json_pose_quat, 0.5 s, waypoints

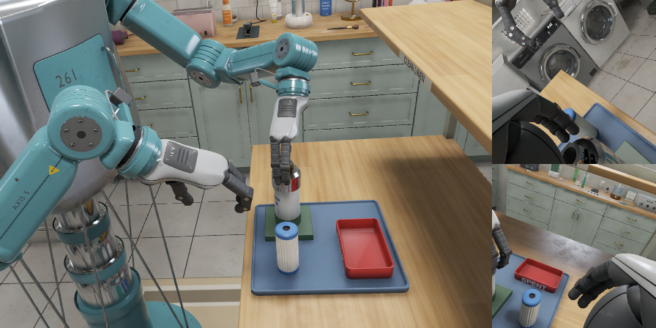R 421 -167 1035, -3 41 -91, 99 10 1, 64, tips 15 7 125, 21 86 126, 4 87 125. L 483 57 958, 0 0 -100, -5 100 0, 65, tips 15 -8 124, 21 -88 126, 4 -89 125. Base. Camera 621 -611 1378, -26 82 -51, 96 26 -9
{"right": {"position": [0.421, -0.167, 1.035], "rotation": [0.152, -0.655, -0.726, -0.142], "gripper": 0.064, "thumb": [0.015, 0.007, 0.125], "index": [0.021, 0.086, 0.126], "middle": [0.004, 0.087, 0.125]}, "left": {"position": [0.483, 0.057, 0.958], "rotation": [0.001, 0.025, -1.000, -0.001], "gripper": 0.065, "thumb": [0.015, -0.008, 0.124], "index": [0.021, -0.088, 0.126], "middle": [0.004, -0.089, 0.125]}, "base": [0.000, 0.000, 0.000]}

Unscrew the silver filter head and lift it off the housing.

{"right": {"gripper": 0.065, "index": [0.021, 0.086, 0.125], "middle": [0.004, 0.086, 0.125]}, "left": {"position": [0.484, 0.057, 0.936], "rotation": [0.000, 0.015, -1.000, -0.001], "gripper": 0.037, "thumb": [0.015, -0.011, 0.124], "index": [0.021, -0.073, 0.126], "middle": [0.004, -0.076, 0.125]}}
